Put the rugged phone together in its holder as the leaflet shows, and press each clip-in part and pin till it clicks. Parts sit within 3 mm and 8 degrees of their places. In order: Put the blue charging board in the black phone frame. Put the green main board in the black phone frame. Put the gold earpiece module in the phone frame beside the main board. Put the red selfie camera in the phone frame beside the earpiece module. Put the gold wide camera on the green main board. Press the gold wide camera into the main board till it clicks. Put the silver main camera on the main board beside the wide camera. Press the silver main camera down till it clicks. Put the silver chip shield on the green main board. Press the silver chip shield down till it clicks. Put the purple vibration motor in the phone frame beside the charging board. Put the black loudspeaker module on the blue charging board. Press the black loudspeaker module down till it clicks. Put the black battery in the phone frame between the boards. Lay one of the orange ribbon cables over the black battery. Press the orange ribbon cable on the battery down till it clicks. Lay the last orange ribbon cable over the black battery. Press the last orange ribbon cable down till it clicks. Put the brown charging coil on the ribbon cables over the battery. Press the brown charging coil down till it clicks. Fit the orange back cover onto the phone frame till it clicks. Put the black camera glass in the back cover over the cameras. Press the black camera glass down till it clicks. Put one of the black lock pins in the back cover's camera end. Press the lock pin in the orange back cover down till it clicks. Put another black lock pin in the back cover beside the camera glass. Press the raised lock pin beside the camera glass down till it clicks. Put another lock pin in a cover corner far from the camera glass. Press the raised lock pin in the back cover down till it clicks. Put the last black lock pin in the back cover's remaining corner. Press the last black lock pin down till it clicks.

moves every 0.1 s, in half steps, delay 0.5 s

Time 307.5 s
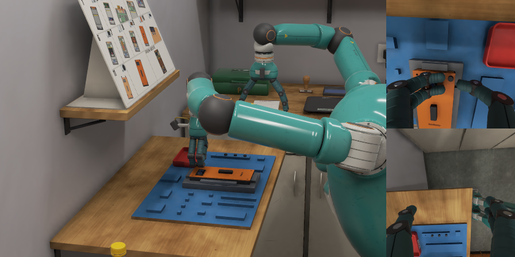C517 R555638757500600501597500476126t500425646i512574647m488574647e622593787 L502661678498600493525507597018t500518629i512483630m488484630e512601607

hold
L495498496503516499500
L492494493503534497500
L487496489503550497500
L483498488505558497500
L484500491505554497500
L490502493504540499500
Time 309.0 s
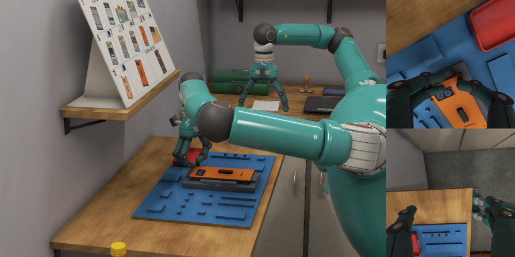C517 R555638757500600501597500476126t500425646i512574647m488574647e622593787 L497660676500600499571501571018t500518629i512483630m488484630e511605602

Lt500503505
Lt500504506
L497520497t500505507
Le501496504
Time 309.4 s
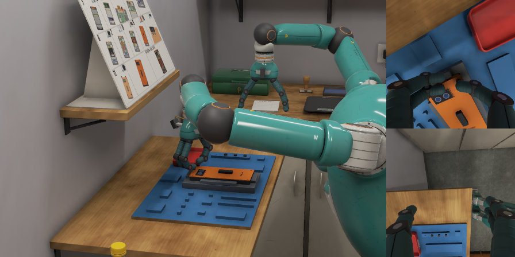C517 R555638757500600501597500476126t500425646i512574647m488574647e622593787 L498662676500600500571500571016t500516626i512483630m488484630e511606602

Lt500506508
Lt500507509
hold
L497512495t500508509
L495498494496500501500m500501500
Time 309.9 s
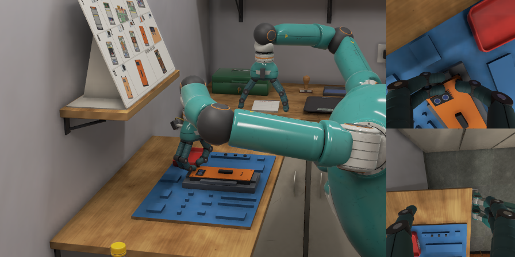C517 R555638756500600501597500476126t500425646i512574647m488574647e622593787 L498662676500600500571500571015t500515626i512483630m488484630e511605602

L501488503496508501500t500503503
L509482518497520501500t500495496i500505498m500505498
L520478536501536503500t500486490i500510495m500510495
L529482549501552503500t500484489i500513494m500512494
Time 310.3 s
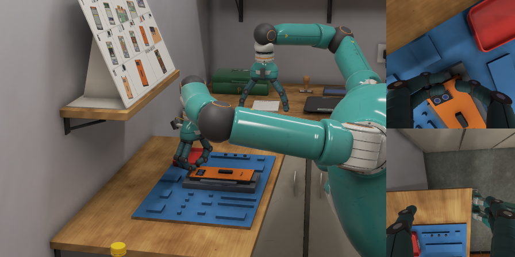C517 R555638756500600501597500476126t500425646i512574647m488574647e622593787 L498662676500600500571500571016t500516628i512483630m488484630e511604602

L534490557499564502500t500503502i500498502m500498502
L536496564501572503500t500508506i500495504
L537500568501576503500t500508506
L539502569501576503500
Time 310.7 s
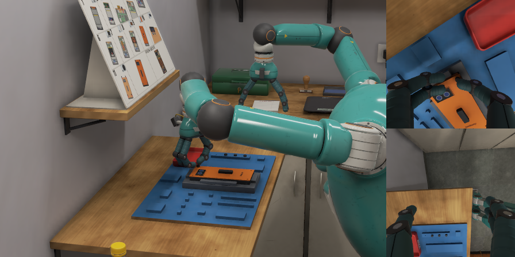C517 R555638757500600501597500476126t500425646i512574647m488574647e622593787 L500658680499600499581501559008t500513627i512487628m488488628e511603605

L540504567501576503500
L540510567501576504500
L536514566501574504500
L533516561501568504500
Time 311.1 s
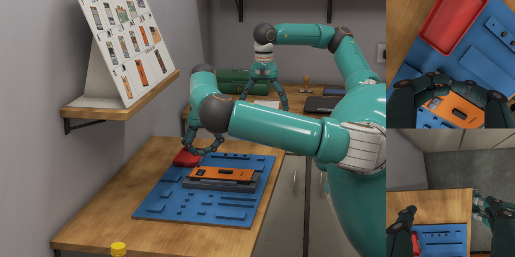C517 R555638757500600501597500476126t500425646i512574647m488574647e622593787 L506657691498600500598502518008t500513628i512488630m488488630e513603618

L528520551499556504500
L522526536499542502500
L512526521502524501500
L504520508
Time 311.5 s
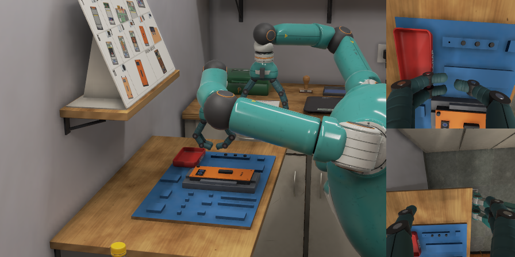C517 R555638757500600501597500476126t500425646i512574647m488574647e622593787 L516658708496600502590504456011t500514629i512487630m488487630e517605631

L499512502500502500500
L500508500
hold
L500502500
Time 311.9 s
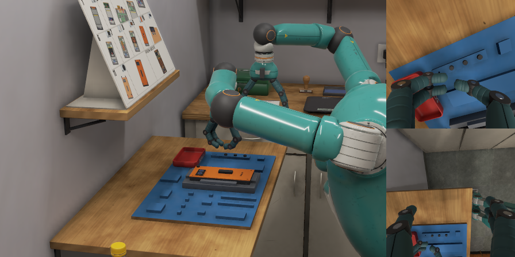C517 R555638757500600501597500476126t500425646i512574647m488574647e622593787 L520663716495600503571505430011t500514629i512487630m488487630e520608639

hold
hold
hold
L502506501
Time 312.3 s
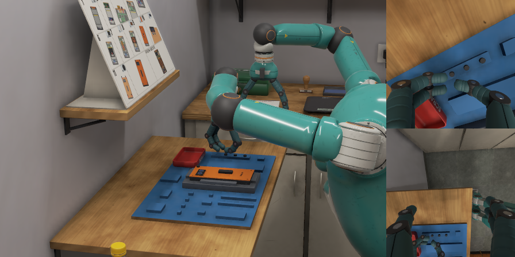C517 R555638757500600501597500476126t500425646i512574647m488574647e622593787 L521665716495600503570505429011t500514629i512487630m488487630e520609639

L503510503
L501512503
L500510500501498503500
L500508500
L500504500500500500500
hold
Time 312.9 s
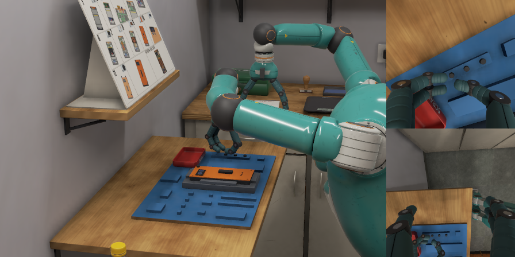C517 R555638757500600501597500476126t500425646i512574647m488574647e622593787 L521666716495600503570505429011t500514629i512487630m488487630e520610640

hold
Lt500495500i500504500m500504500
Lt500494500
Li500505500m500505500
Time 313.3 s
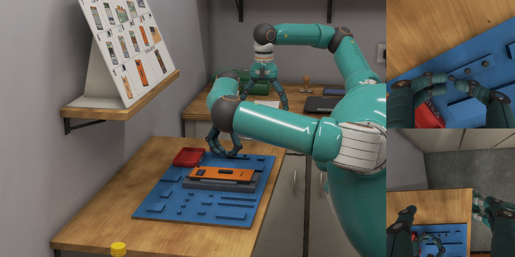C517 R555638757500600501597500476126t500425646i512574647m488574647e622593787 L521668717495600503571506430011t500514629i512487630m488487630e520611639

Lt500501500i500505500m500505500
Li500500499m500505500
Lt500499499i500501499m500499500
Lt500496498i500501499m500500499
Li500503499m500500499
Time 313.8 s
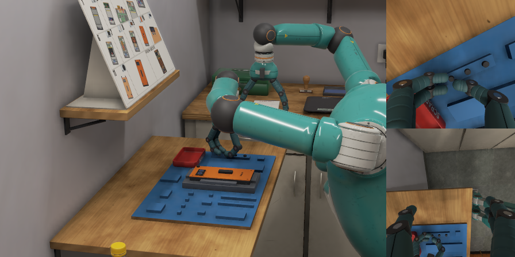C517 R555638757500600501597500476126t500425646i512574647m488574647e622593787 L521668716495600503571506430004t500511630i512490630m488490630e520611639

Lt500496498
hold
hold
Lt500498499i500502499
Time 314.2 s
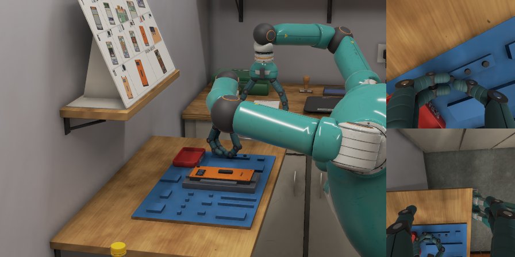C517 R555638757500600501597500476126t500425646i512574647m488574647e622593787 L521668717495600503571506430003t500511630i512490630m488493630e520611640

Lt500501500i500501500
Lt500502500i500498500m500498500
Lt500503500i500497500m500497500
Lt500503500i500496500m500494500
Lm500495501
Li500499500
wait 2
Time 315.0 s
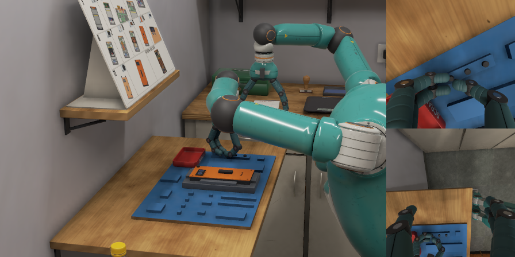C517 R555638757500600501597500476126t500425646i512574647m488574647e622593787 L521668717495600503571506430006t500513630i512488631m488491630e520611639

L500498500m500499500
hold
L500500500
L500502500
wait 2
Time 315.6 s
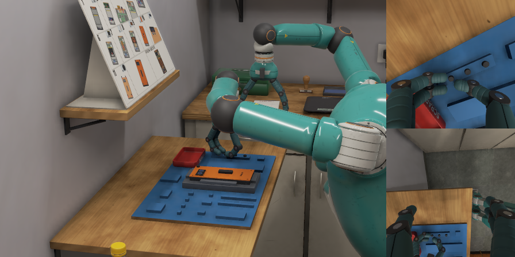C517 R555638757500600501597500476126t500425646i512574647m488574647e622593787 L521668717495600503571506430011t500514630i512487631m488487630e520611640

hold
Lt500495500i500505500m500505500
hold
Lt500495500i500505500m500505500
Lt500496500i500505500m500505500
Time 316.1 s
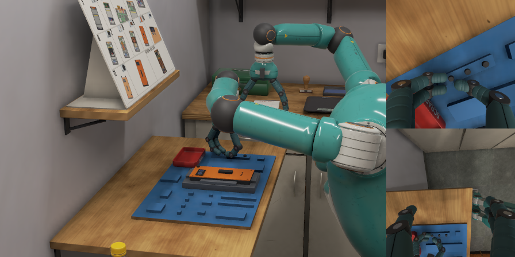C517 R555638757500600501597500476126t500425646i512574647m488574647e622593787 L521668717495600503571506430011t500514630i512487631m488487630e520611640

Lt500501499i500501499m500505500
Lt500499498i500502498m500500499
Lt500497497i500504497m500500499
Li500503498
Lt500496498
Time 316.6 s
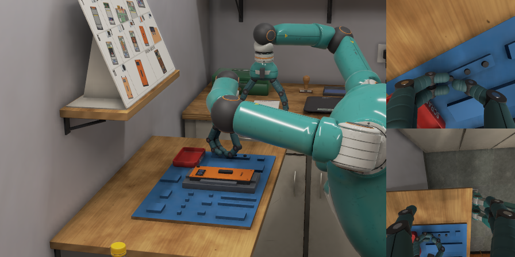C517 R555638756500600501597500476126t500425646i512574647m488574647e622593787 L521668716495600503571506430003t500511631i512490632m488492631e520611640

hold
Li500504498
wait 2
Lt500498499i500502499
Lt500500499i500501500
Lt500502500i500498500m500498500
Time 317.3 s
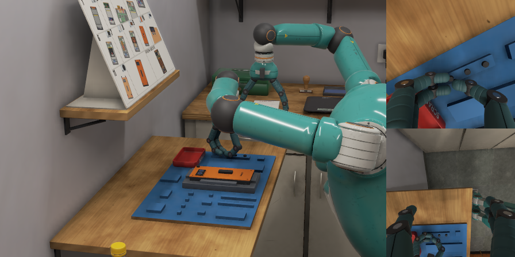C517 R555638757500600501597500476126t500425646i512574647m488574647e622593787 L521668717495600503571506430002t500511630i512490631m488494630e520611640

Lt500503500i500497500m500497500
Lt500504500i500495500m500496500
Li500497500m500495501
Lt500501500i500499500
hold
Lm500498500
L502498501
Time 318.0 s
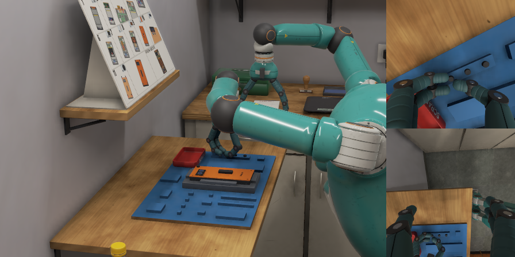C517 R555638757500600501597500476126t500425646i512574647m488574647e622593787 L521668717495600503571506430007t500514630i512487631m488491630e520611640

Lm500499500
hold
L500502500
hold
hold
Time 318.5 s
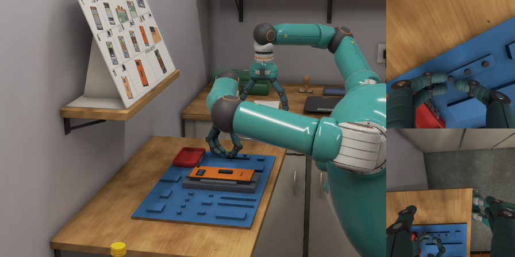C517 R555638757500600501597500476126t500425646i512574647m488574647e622593787 L521668717495600503571506430011t500515630i512486631m488487630e520611640

hold
Lt500495500i500505500m500505500
hold
Lt500495500i500505500m500505500
Lt500496500i500506500m500505500
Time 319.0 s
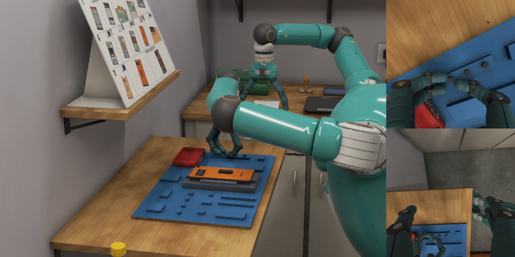C517 R555638757500600501597500476126t500425646i512574647m488574647e622593787 L521668717495600503571506430011t500515630i512486631m488487630e520611640

Lt500501499i500501499m500505500
Lt500499498i500503498m500500499
Lt500497497i500504497m500500499
Li500503498
Lt500496498i500504498m500501499
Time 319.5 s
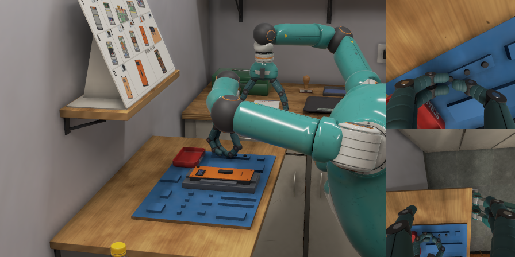C517 R555638757500600501597500476126t500425646i512574647m488574647e622593787 L521668717495600503571506430002t500510631i512490632m488493631e520611640

hold
hold
Lt500498499i500502499
Lt500501500i500501500m500500501
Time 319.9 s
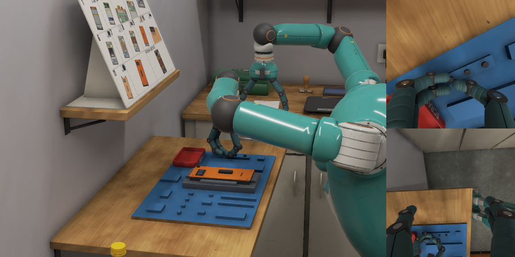C517 R555638757500600501597500476126t500425646i512574647m488574647e622593787 L521668717495600503571506430002t500511629i512490631m488494630e520611640

Lt500502500i500498500m500498501
Lt500503500i500497500m500496500
Lt500503500i500496500m500494500
Lm500495500
hold
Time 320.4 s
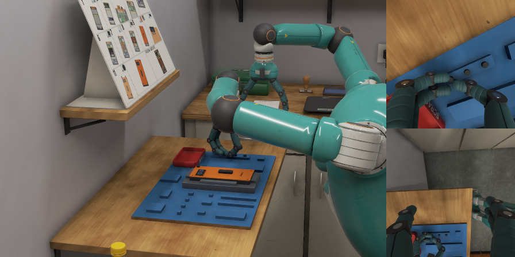C517 R555638757500600501597500476126t500425646i512574647m488574647e622593787 L521668717495600503571506430002t500511630i512490631m488494629e520611640

hold
L500498500m500499501
L498496499i500500499m500499501
hold
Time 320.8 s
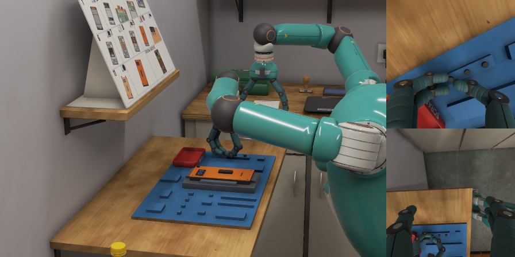C517 R555638757500600501597500476126t500425646i512574647m488574647e622593787 L521668717495600503571506430008t500514630i512487631m488490629e520611640

L500500500m500499500
L500502500m500499500
hold
L500502500
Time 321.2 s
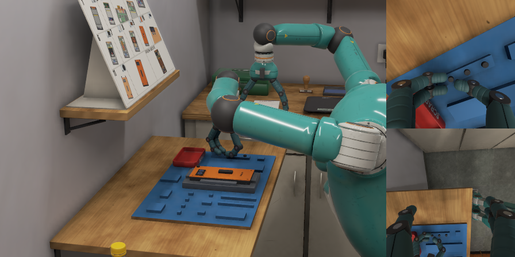C517 R555638757500600501597500476126t500425646i512574647m488574647e622593787 L521668717495600503571506430011t500515630i512486631m488488630e520611640

hold
hold
hold
Lt500495500i500505500m500505500
hold
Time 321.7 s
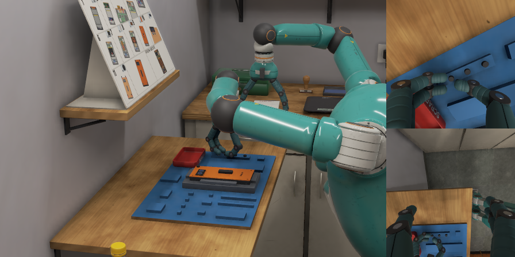C517 R555638757500600501597500476126t500425646i512574647m488574647e622593787 L521668717495600503571506430011t500515630i512486630m488487630e520611640

Lt500495500i500505500m500505500
Lt500496500i500505500m500505500
Lt500501500i500501500m500505500
Lt500499498i500502498m500500499
Lt500497497i500503498m500500499
Li500503498
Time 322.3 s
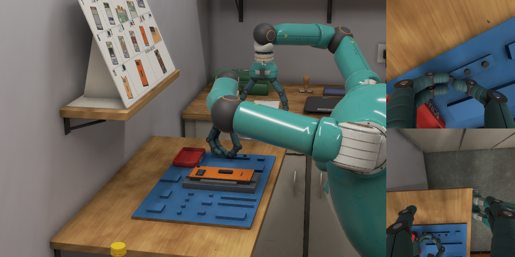C517 R555638757500600501597500476126t500425646i512574647m488574647e622593787 L521668717495600503571506430003t500511630i512490631m488491631e520611640

Lt500496498i500504498m500501499
hold
hold
L500496500
